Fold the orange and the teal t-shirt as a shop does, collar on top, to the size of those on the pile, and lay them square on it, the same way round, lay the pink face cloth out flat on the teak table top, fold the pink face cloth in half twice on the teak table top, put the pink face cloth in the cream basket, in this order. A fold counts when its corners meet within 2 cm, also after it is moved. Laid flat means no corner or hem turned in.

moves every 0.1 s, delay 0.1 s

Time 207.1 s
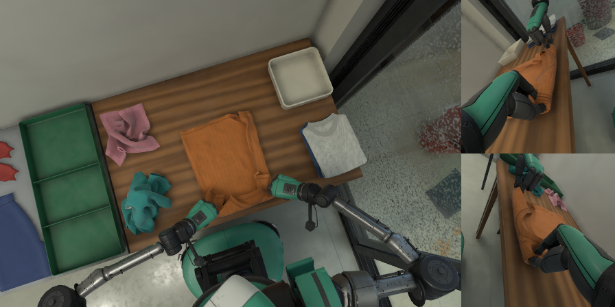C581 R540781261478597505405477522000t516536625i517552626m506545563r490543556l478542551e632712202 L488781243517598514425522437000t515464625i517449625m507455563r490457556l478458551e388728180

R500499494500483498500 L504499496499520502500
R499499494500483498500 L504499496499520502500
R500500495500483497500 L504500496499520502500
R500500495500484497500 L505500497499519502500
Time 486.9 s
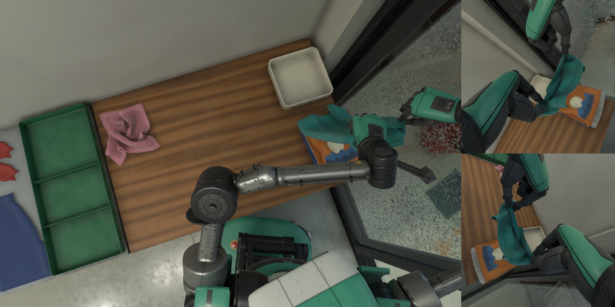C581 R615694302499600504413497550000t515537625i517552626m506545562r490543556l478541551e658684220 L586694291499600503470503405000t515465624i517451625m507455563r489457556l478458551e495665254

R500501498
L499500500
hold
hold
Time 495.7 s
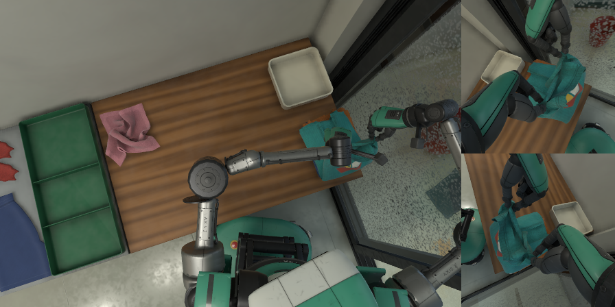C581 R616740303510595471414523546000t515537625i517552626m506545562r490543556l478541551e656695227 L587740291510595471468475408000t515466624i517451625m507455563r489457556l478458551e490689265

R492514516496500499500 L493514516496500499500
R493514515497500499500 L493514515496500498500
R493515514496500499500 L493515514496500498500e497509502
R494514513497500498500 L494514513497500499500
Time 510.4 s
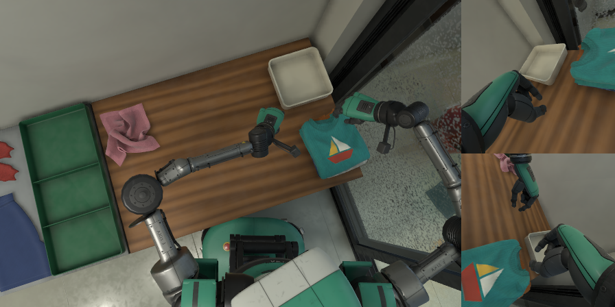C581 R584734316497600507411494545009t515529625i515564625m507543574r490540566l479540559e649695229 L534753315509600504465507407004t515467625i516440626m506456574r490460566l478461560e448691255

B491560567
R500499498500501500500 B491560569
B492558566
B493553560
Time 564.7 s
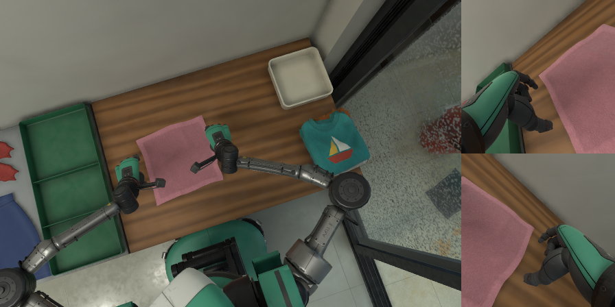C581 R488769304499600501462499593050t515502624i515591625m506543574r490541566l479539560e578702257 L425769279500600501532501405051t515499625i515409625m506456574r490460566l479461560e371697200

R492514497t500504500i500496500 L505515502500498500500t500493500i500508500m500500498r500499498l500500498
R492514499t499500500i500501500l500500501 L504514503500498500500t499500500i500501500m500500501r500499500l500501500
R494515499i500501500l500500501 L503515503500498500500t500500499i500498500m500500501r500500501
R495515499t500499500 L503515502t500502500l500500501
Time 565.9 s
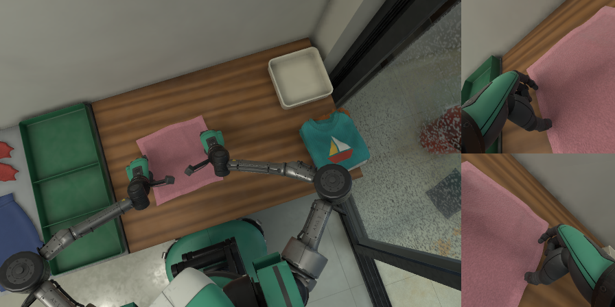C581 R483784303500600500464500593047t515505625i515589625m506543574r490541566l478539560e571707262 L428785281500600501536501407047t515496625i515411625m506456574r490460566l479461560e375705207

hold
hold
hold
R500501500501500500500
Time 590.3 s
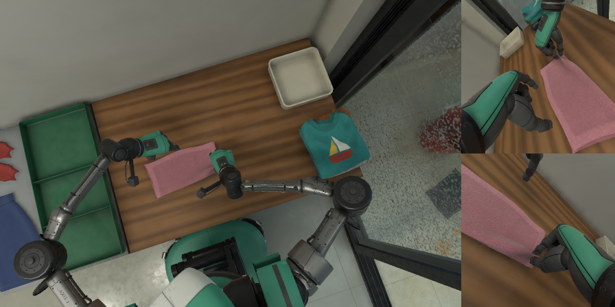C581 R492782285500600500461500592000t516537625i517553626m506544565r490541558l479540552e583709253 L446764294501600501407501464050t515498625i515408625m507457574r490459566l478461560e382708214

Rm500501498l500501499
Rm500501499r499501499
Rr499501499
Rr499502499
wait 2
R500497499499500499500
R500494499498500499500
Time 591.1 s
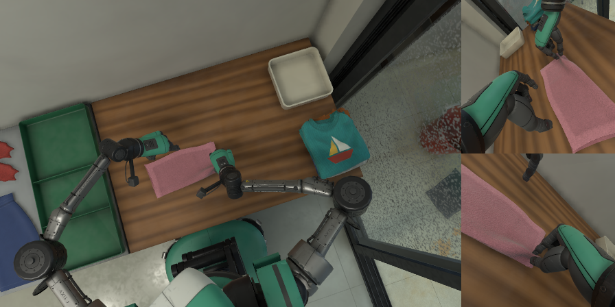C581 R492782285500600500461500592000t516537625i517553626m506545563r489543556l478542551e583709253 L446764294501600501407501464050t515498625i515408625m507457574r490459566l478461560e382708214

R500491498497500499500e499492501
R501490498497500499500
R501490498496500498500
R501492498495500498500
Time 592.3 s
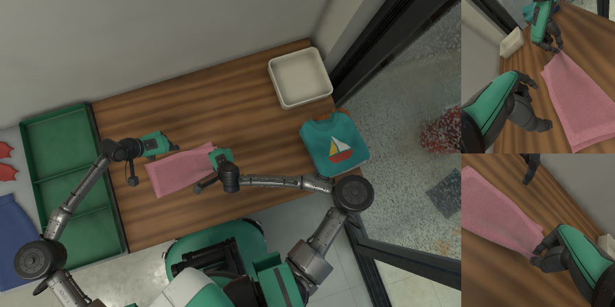C581 R492776283505599487461514591000t516537625i518553626m506545563r489543556l478542551e582705254 L446765294501600501407501464050t515498625i515408625m507457574r490459566l478461560e382708214

R501501500503500501500
R501502499505500502500
R501503498507500503500
R501503498508500504500
R501505498510500505500
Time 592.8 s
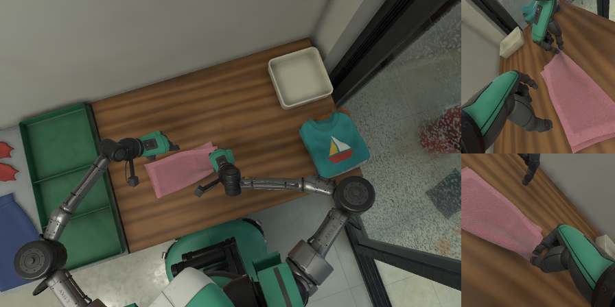C581 R492777283503600493460508591000t516537625i518553626m506545563r489543556l478542551e584706253 L446765294501600500407501464050t515498625i515408625m507457574r490459566l478461560e382708214

R501505498511500505500
R501506498512500505500
R501506498512500505500
R501507499512500505500
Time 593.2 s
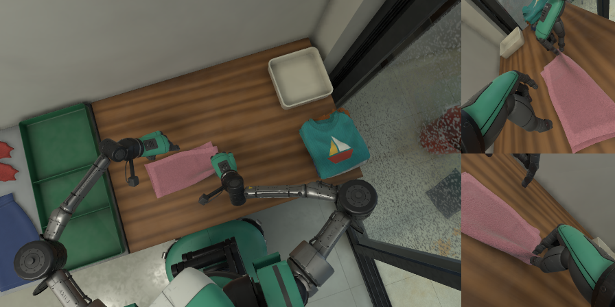C581 R492779283497600508460491591000t516537625i518554626m506545563r489543556l478542551e587709251 L446764294501600501407501464050t515498625i515408625m507457574r490459566l478461560e382708214

R500507499511500505500
R499506501511500505500
R499506501509500504500e499506500
R500505502508500503500e499505500
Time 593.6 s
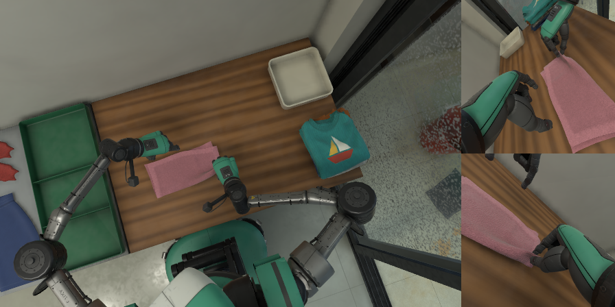C581 R492781283490597523461475589000t516538625i518554626m506545563r489543556l478542551e588713249 L446764294501600501407501464050t515498625i515408625m507457574r490459566l478461560e382708214

R500504502506500503500e499504500
R500503501504500502500
hold
hold
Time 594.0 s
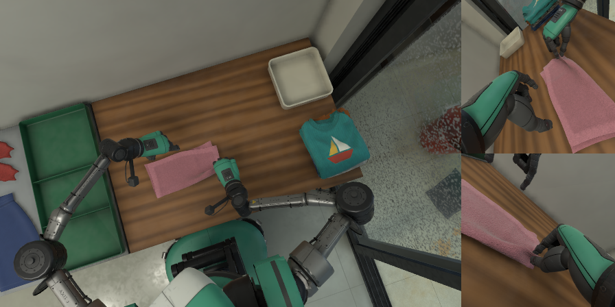C581 R492783284486594531463466586000t516538625i517554626m506545563r489543556l478542551e588715249 L446765294501600500407501464050t515498625i515408625m507457574r490459566l478461560e382708214

hold
L503500501500499499500t500495500i500506500
L507501502499499498500t500489500i500512500
L510502503499498497500t500489500i500513500
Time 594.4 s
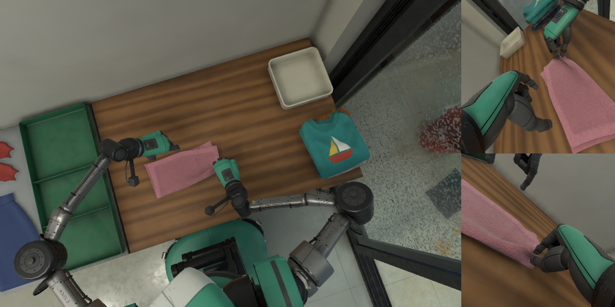C581 R492783284486594532463465586000t516538625i517554626m506545563r489543556l478542551e588715249 L447765294502600500407502463046t515495625i515412625m507457574r490459566l478461560e382708214

L511502504499498496500t500489500i500512500
L512502504500498496500t500490500i500512500
L514502504500498496500t500491500i500512500
L515503505499497495500t500491500i500512500
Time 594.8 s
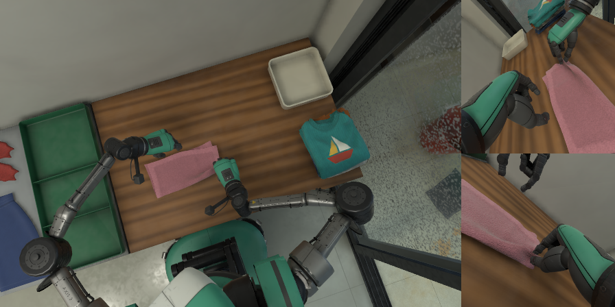C581 R492783284486594532463465586000t516538625i517554626m506545563r489543556l478542551e588715249 L452765295507600499408506461024t515481625i515428625m507457574r490459566l478461560e384710216

L516504505499497494500t500490500i500507500e507504505
R500501500 L517504505499497494500t500489500i500505500
L518504505499497494500t500498499i500504499
L519506505499496494500t500495498i501510498m500500498r500500499l501500499
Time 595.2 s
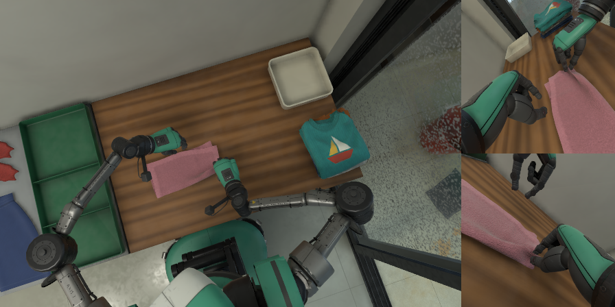C581 R492783284486594532463465586000t516538625i517554626m506545563r489543556l478542551e588714249 L459767297515599498411513457007t515470625i515438625m507457574r490459566l478461560e387712218

L520506505499496494500t500497500i500501500m499500500r500500501l501500500
R500501500 L520506504499496494500t500495499i500502499r500501500
L521507503500497494500t500502501i500496501m500500501r500500501
L521508502500497494500t500501500i500499500
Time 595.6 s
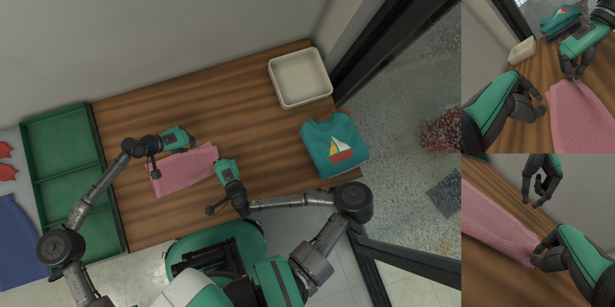C581 R492784284486594532463465586000t516538625i517554626m506545563r489543556l478542551e588715249 L467770299523597497414519452001t515466624i516443624m506457574r490460566l479461559e390716220

L521508502500497494500t500495499i500504499m500500499r500500499l500500499
R500501499 L520508502499496494500t500499500i499500500m500499500r499500500l500501500
L518509501499497494500t500494499i500504499m500500499r500500499l500500499e506508503
R500501500 L515509500500497495500t499502501i499496501m500500501r500500501l500500501e505507502
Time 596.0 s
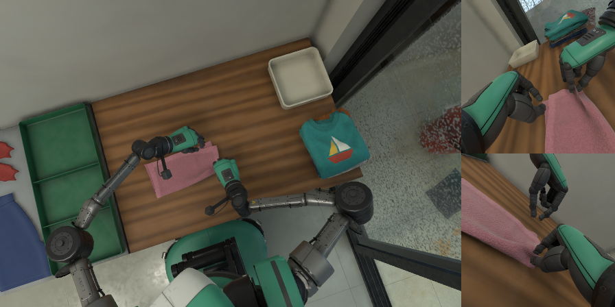C581 R492784284486594532463465586000t516538625i517554626m506545563r489543556l478542551e587715249 L476773300531595498418526448000t515465624i516443624m506456574r490460566l479461559e394721221

L513509501500498496500t500502501
R500501500 L511508501
L510510500
L508509501
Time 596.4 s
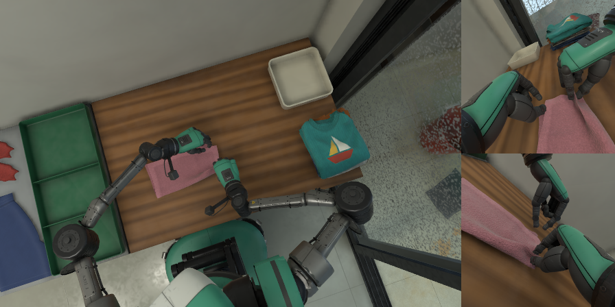C581 R492784284486594532463465586000t516538625i517554626m506545563r489543556l478542551e587715249 L481777300536593498421529446003t515466624i516441625m506456574r490460566l479461560e396724222

L506509501
R500501500 L505508500
L504507500
L502504500
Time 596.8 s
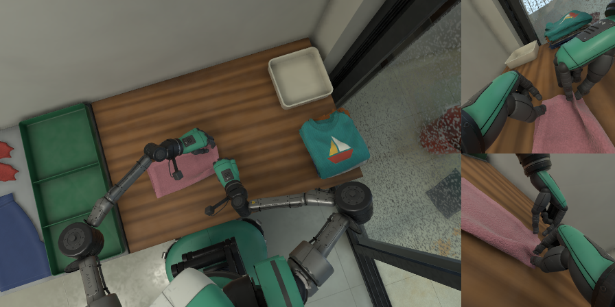C581 R492784284486594532463465586000t516538625i517554626m506545563r489543556l478542551e587715249 L483780300536593498421529446003t515466624i516440625m506456575r490460566l479461560e399726223

hold
hold
L500502500
L500504501
L501506501
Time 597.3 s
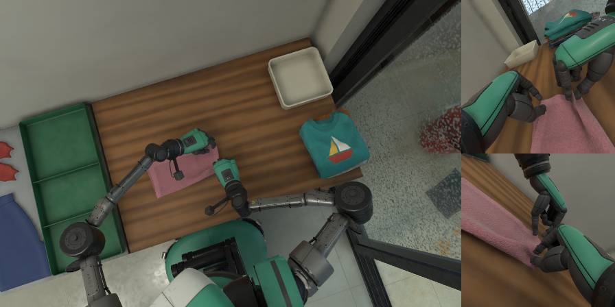C581 R492784284486594532463465586000t516538625i517554626m506545563r489543556l478542551e587715249 L484781301536593498421529446003t515466624i516440625m506456575r490460566l479461560e399727223

L501506501
L501507500
L501506500
hold
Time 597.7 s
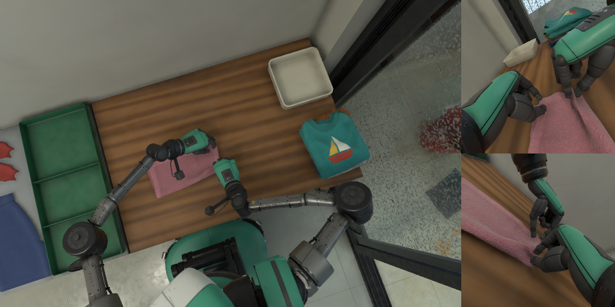C581 R492784284486594532463465586000t516538625i517554626m506545563r489543556l478542551e587715249 L484784301536593498421529446003t515466624i516440625m506456575r490460566l479461560e400729223

hold
hold
L499500501
L498500503
L498500504t499501500
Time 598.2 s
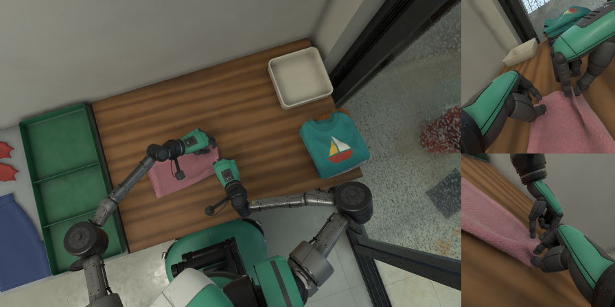C581 R492784284486594532463465586000t516538625i517554626m506545563r489543556l478542551e587715249 L484785301536593498421529447003t516466624i516440625m506456575r490460566l479461560e401729223

L497501505
L496501505
L496500505
L496500506
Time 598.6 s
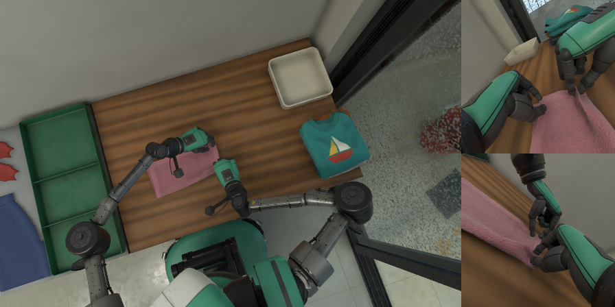C581 R492784284486594532463465586000t516538625i517554626m506545563r489543556l478542551e587715249 L483785303536593498421529447003t516466624i516440625m506456575r490460566l479461560e402730224

L496500506
L497500505t498502500
L497500505
L497500504
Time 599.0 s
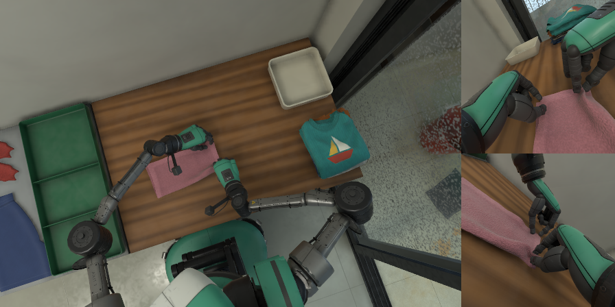C581 R492784284486594532463465586000t516538625i517554626m506545563r489543556l478542551e587715249 L481785305536593498421529446003t516467624i516440625m506456575r490460566l479461560e403730224

L497500504
Lt498501500
hold
Lt498501500
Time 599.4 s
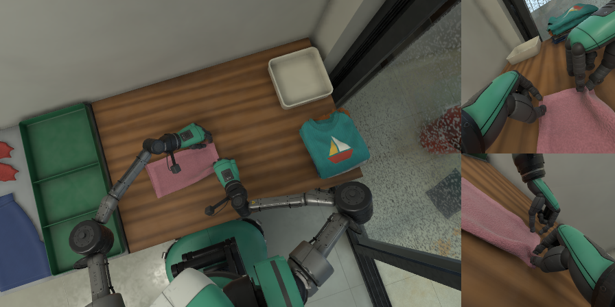C581 R492784284486594532463465586000t516538625i517554626m506545563r489543556l478542551e587715249 L481785306536593498421529446004t515467624i516440625m506456575r490460566l479461560e404731224

hold
Lt498501501
L499500501
L498500501t498500501
L496501502
L495501503
L494501503t498501500
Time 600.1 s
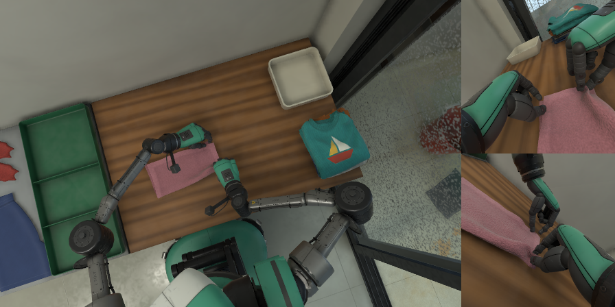C581 R492784284486594532463465586000t516538625i517554626m506545563r489543556l478542551e587715249 L480785306536593498421529446003t515466625i516440625m506456575r490460566l479461560e404731224

L495500503
L495500503
L496500503t498503500e500497501
L497500502
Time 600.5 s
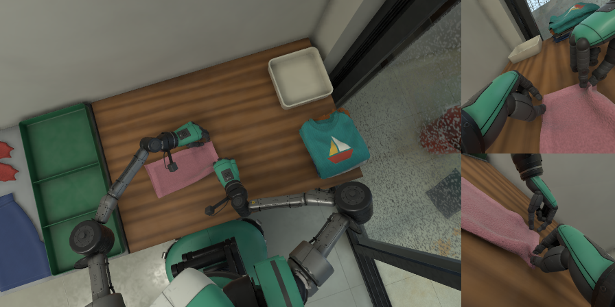C581 R492784284486594532463465586000t516538625i517554626m506545563r489543556l478542551e587715249 L478785308536593498421529446002t515465625i516440625m506456575r490460566l479461560e404731224

Lt498503500
Lt498503500
hold
hold
R500498500499500499500
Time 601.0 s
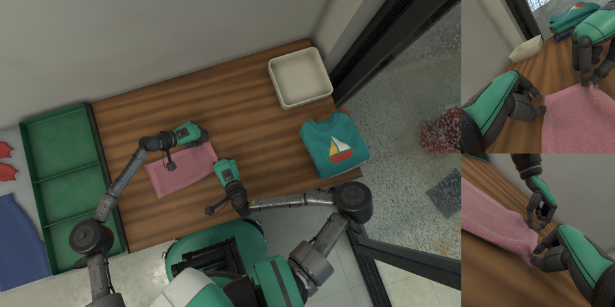C581 R492784284486594532463465586000t516538625i517554626m506545563r489543556l478542551e587715249 L477785308536593498421529446003t515467624i516440625m506456575r490460566l479461560e404730225

R500496501497500499500
R500494501496500498500
R499492502495500498500
R499491502495500498500 Lt499502500
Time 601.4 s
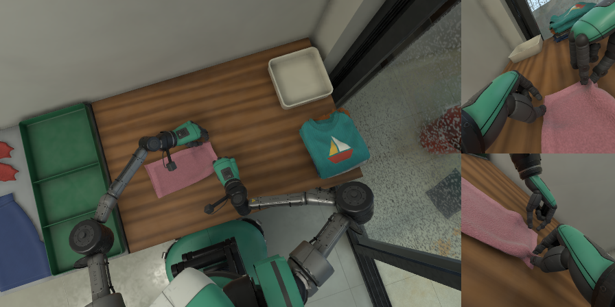C581 R492783284488595528462470587000t516538625i517554626m506545563r489543556l478542551e588714249 L477785308536593498421529446004t515467624i516440625m506456575r490460566l479461560e404730225

R499490502495500498500
R499491502494500497500
R499490503494500497500
R499491503494500497500
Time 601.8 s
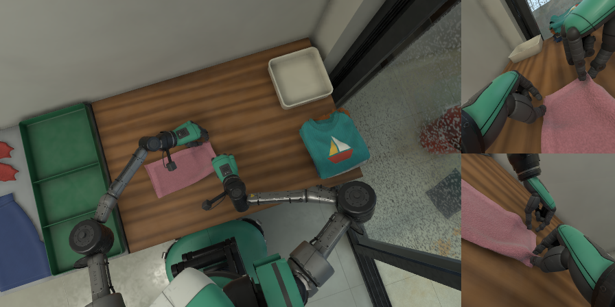C581 R492779285491597521461478589000t516538625i517554626m506545563r489543556l478542551e587712250 L477785308536593498421529446004t515467624i516440625m506456575r490460566l479461560e404730225

R499492502495500498500
R499493502496500498500
R499494502497500499500 Lt499501501
R499497501498500499500
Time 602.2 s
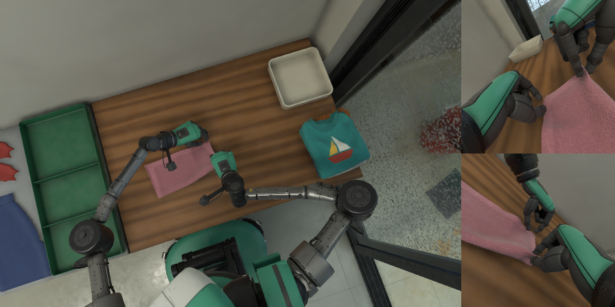C581 R491776286494599514461485591000t516538625i518554626m506545563r489543556l478542551e587709250 L477785308536593498421529446004t515467624i516440625m506456575r490460566l479461560e404730225

hold
hold
R501499500
hold
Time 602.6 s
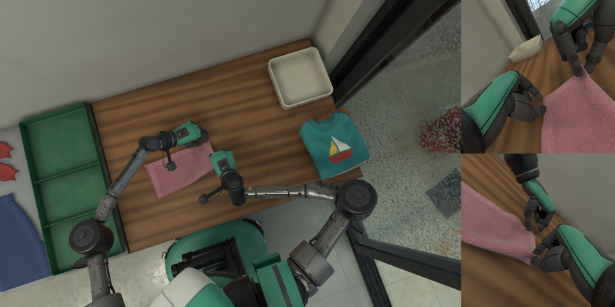C581 R491776286494599513461486591000t516538625i518554626m506545563r489543556l478542551e586709251 L477785308536593498421529446003t515467625i516440625m506456575r490460566l479461560e404730225

R500498501
R499496502
R499493503
R499492504
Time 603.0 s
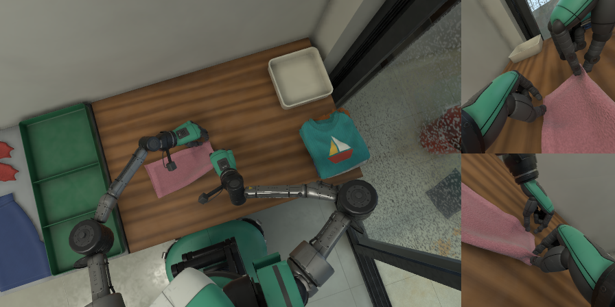C581 R491775287494599513461486591000t516538625i518554626m506545563r489543556l478542551e586708251 L477785308536593498421529446003t515467625i516440625m506456575r490460566l479461560e404730225

R499491504
R499492504
R499494502 Lt498502500
hold
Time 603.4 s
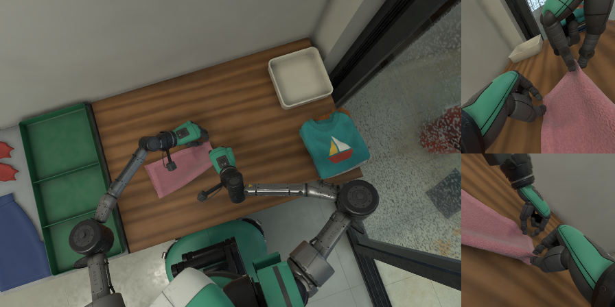C581 R491772288494599513461486591000t516538625i518554626m506545563r489543556l478542551e586707251 L477785308536593498421529446003t515467625i516440625m506456575r490460566l479461560e404730225

hold
R500499500
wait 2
R501500499t500508497i500491497m500500502r500499502l500499501
R501500497t499495499i498505499m500498507r501497506l501499503
R502500496t499487499i498515499m500499507r500498508l501497506
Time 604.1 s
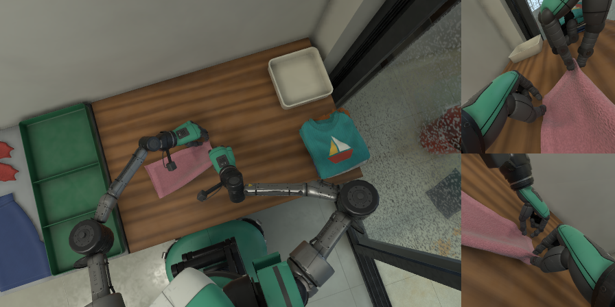C581 R491772288494599513461486591000t515537625i517554626m506545564r490542557l478541552e586707251 L477785308536593498421529446003t515467624i516440625m506456575r490460566l479461560e404730225

R502499496t500486499i499518499m500500505r500499507l501498507
R502499497i499514499m500500502 Lt499501500
R501500497t500496500i499505500m500500502r500500502
R501500497m500500502l500500501
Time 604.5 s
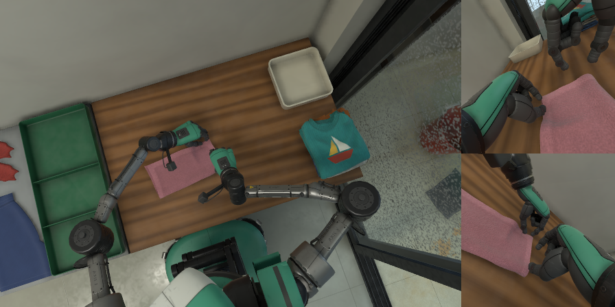C581 R491771287494599513461486591019t515523624i515571625m506543571r490541565l479539559e587707250 L477785308536593498421529446003t514467624i516440625m506456575r490460566l479461560e404730225

R501500497m500500502e502498499
R501499497i500499500m500500502e502497499
R501499497m500500502e502497499 Lt500501501
R501500497
